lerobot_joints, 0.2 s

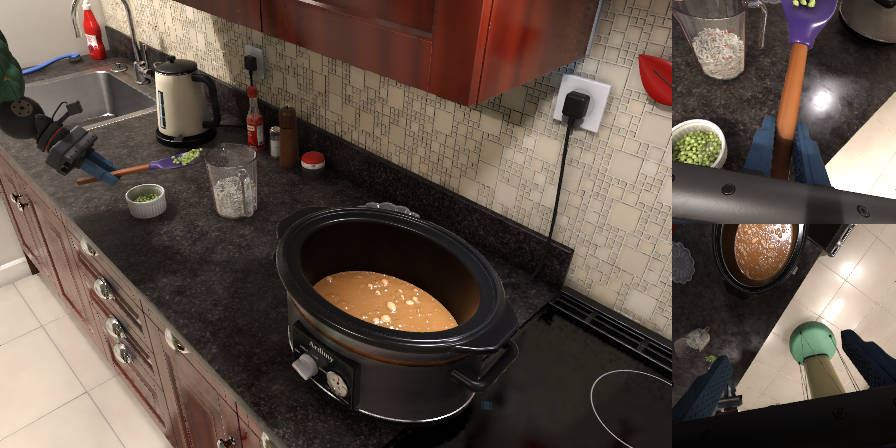R joints 116 9 -93 74 -66 98 -114, 797 158 1593, 0 0 -100, 0 -100 0, 110. L joints 49 107 -105 138 -38 -33 115, 413 536 1075, 80 -5 -59, -7 -100 0, 19. Torso joints 939. Camera 923 -483 1670, -3 82 -57, 100 4 1
{"right_j1.pos": 115.9, "right_j2.pos": 8.7, "right_j3.pos": -92.8, "right_j4.pos": 73.9, "right_j5.pos": -65.8, "right_j6.pos": 97.9, "right_j7.pos": -113.6, "right_grip.pos": 100, "left_j1.pos": 49.2, "left_j2.pos": 106.6, "left_j3.pos": -105.4, "left_j4.pos": 137.7, "left_j5.pos": -37.5, "left_j6.pos": -32.7, "left_j7.pos": 114.6, "left_grip.pos": 17, "t1.pos": 938.6}

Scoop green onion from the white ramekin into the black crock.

{"right_j1.pos": 115.9, "right_j2.pos": 8.7, "right_j3.pos": -92.7, "right_j4.pos": 74.0, "right_j5.pos": -65.8, "right_j6.pos": 97.9, "right_j7.pos": -113.6, "right_grip.pos": 100, "left_j1.pos": 48.1, "left_j2.pos": 104.4, "left_j3.pos": -99.4, "left_j4.pos": 137.2, "left_j5.pos": -30.0, "left_j6.pos": -29.9, "left_j7.pos": 108.1, "left_grip.pos": 0, "t1.pos": 938.6}
